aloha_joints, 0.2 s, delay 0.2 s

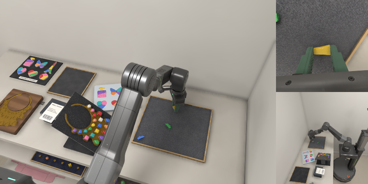R joints 10 62 55 0 62 -127, 696 -173 46, 0 1 -100, 89 46 0, 31. Torso joints 509. Base. Camera -178 -249 1084, 65 21 -73, 29 -96 -2
[0.167, 1.090, 0.962, 0.005, 1.091, -2.219, 0.28, 0.509, 0.000, 0.000, 0.000]

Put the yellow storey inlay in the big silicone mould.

[0.068, 1.071, 0.939, 0.003, 1.131, -1.438, 0.25, 0.509, 0.000, 0.000, 0.000]
